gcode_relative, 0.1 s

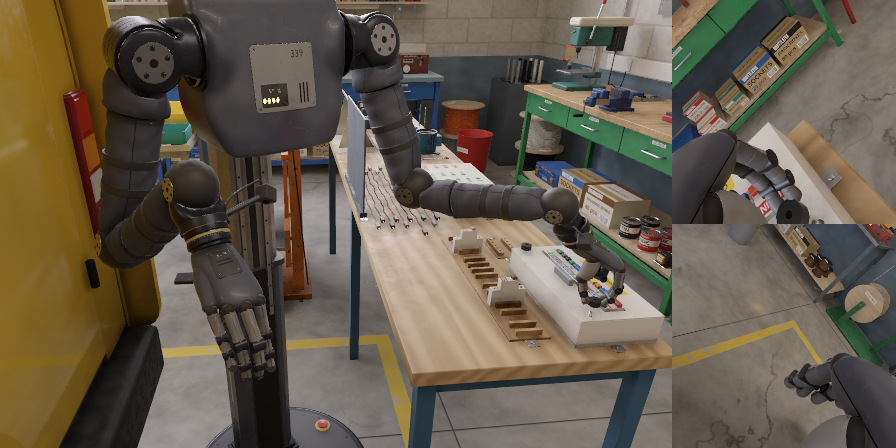R 405 -231 242, 0 0 -100, 100 0 0, 96, tips 15 -12 123, 21 106 124, 4 106 125, -13 107 122, -28 104 102. L 515 486 105, 0 0 -100, -63 -78 0, 18, tips 15 -29 124, 24 -61 125, 6 -62 125, -10 -43 56, -22 -42 51. Base. Camera 926 -438 664, -75 51 -41, 56 83 0

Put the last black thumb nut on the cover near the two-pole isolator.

T2 G91 G1 X0.4 Y-2.3 Z-0.6 A0.0 B0.0 C0.0 S2.4
